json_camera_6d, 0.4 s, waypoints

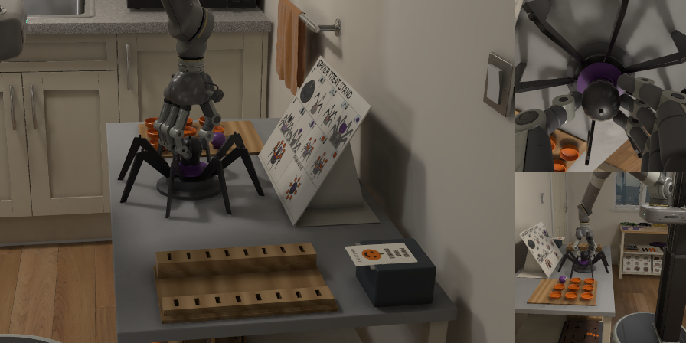R -153 -63 1964, -3 93 37, -75 22 -63, 50, tips 0 -37 176, 30 32 177, 0 37 178, -30 31 177. Base. Camera 781, 3 -93 -37
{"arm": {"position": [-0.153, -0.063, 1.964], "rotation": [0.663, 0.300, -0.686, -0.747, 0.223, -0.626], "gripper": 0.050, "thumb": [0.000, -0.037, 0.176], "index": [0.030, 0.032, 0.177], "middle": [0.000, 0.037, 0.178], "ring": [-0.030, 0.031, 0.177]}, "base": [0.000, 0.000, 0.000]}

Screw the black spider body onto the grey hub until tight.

{"arm": {"position": [-0.153, -0.063, 1.963], "rotation": [0.568, 0.325, -0.756, -0.822, 0.185, -0.538], "gripper": 0.034, "thumb": [0.000, -0.004, 0.164], "index": [0.030, 0.016, 0.174], "middle": [0.000, 0.014, 0.172], "ring": [-0.030, 0.016, 0.174]}, "base": [0.000, 0.000, 0.000]}
